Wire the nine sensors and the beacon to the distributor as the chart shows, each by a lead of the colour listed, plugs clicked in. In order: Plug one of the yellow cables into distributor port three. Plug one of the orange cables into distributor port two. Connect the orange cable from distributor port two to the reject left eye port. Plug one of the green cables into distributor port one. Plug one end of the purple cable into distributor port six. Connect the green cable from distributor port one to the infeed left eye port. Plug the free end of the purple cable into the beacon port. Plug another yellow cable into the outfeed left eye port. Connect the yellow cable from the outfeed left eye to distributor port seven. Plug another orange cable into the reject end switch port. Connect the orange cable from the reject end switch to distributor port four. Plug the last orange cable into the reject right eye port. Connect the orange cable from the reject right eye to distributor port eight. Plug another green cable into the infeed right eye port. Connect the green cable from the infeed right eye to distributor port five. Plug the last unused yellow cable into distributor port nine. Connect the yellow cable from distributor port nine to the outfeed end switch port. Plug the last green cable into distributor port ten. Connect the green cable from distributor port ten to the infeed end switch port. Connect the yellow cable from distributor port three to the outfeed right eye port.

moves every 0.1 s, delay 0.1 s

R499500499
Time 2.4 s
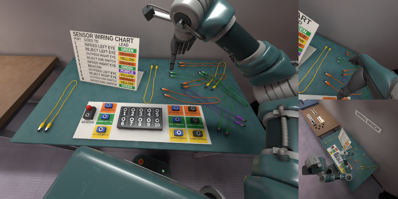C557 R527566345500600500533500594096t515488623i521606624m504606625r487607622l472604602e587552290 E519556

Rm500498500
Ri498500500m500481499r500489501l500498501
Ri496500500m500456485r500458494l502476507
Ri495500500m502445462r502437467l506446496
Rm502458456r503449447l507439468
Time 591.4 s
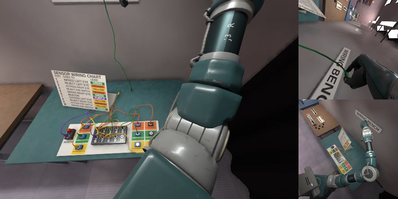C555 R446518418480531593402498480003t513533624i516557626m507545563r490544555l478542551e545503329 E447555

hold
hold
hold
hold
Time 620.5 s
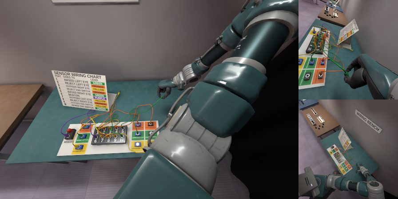C555 R521629342486597479412498548002t512534624i517557626m507545563r490543556l478542551e569507319 E447555

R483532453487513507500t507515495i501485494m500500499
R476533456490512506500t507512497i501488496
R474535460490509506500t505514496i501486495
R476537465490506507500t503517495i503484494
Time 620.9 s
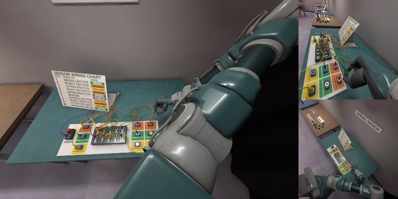C555 R512643322469589465423499564003t517533624i516558626m507545562r490543556l478542551e579526321 E447555

R482538474491504506500t501515495i503485494
R488535483492502506500t500513496i502487495
R494529491494501505500
R498523495496500504500
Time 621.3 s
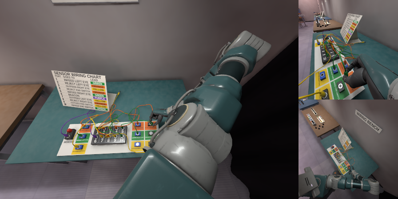C555 R505659311459580456427500568003t517534624i516558626m507545562r490543556l478542551e577547329 E447555

R499513497
Rt499512496
hold
hold
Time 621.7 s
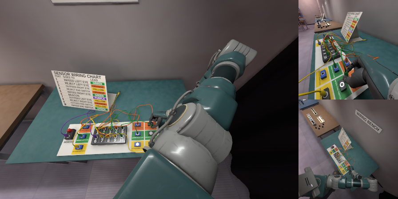C555 R505663311457578454427500568003t516533624i516558626m507545562r490543556l478542551e574554332 E447555

hold
hold
R499500500
hold
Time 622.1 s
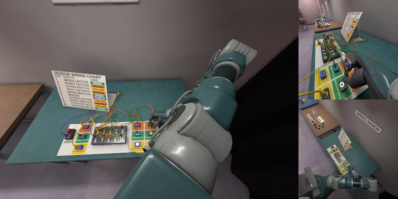C555 R505663311457578454427500568003t515533624i516558626m507545562r490543556l478542551e575554332 E447555

hold
R499500499
hold
R499500498
R499502492501502501500
R498503486503503503500t499513496i502486495
R498504484503503503500
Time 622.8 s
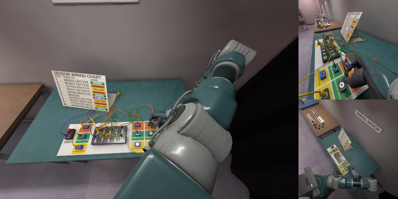C555 R504664310456578455427499569003t515533624i516558626m507545562r490543556l478542551e574555332 E447555

R499505485503503502500
R498508489502502502500
R498512492
R499513496
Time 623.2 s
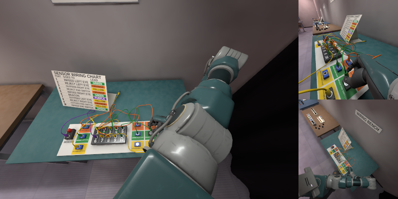C555 R503666305452578460430494571003t513534624i516558626m507545562r490543556l478542551e572561333 E447555

R500511498
R499506498
hold
hold
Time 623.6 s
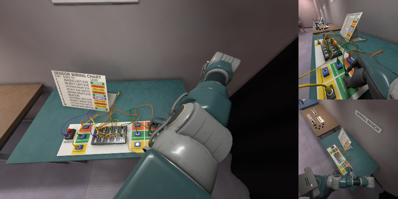C555 R503671304451577460430493571003t513534624i516558626m507545562r490543556l478542551e571566333 E447555

hold
hold
hold
hold
